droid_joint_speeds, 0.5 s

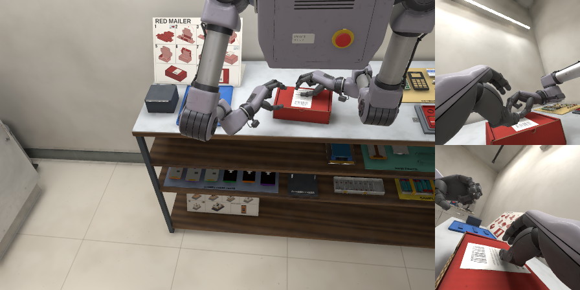R joints -10 -4 92 83 -73 -83, 338 8 88, 6 75 -66, 37 60 71, 18, tips 16 32 124, 22 65 126, 5 65 125, -11 40 66, -27 38 60. L joints -41 13 103 141 -54 -110, 218 84 148, 47 -79 -39, -58 5 -81, 52, tips 15 -13 124, 24 -80 125, 5 -80 125, -11 -40 66, -27 -38 59. Torso joints 638. Base. Camera -856 71 987, 68 18 -71, 16 -98 -9

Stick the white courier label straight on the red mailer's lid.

[-0.23, -0.04, 0.38, -0.08, -0.03, 0.15, 0.49, 0.004, 0.006, 0.001, 0.000, 0.000, 0.000, 0.000, 0.000, 0.000, 0.000, 0.000, 0.000, 0.000, 0.000, 0.000, 0.00, 0.00, 0.00, 0.01, 0.00, -0.01, 0.45, 0.000, 0.000, 0.000, 0.000, 0.000, 0.000, 0.000, 0.000, 0.000, 0.000, 0.000, 0.000, 0.000, 0.000, 0.000, 0.001, 0.000, 0.000, 0.000]
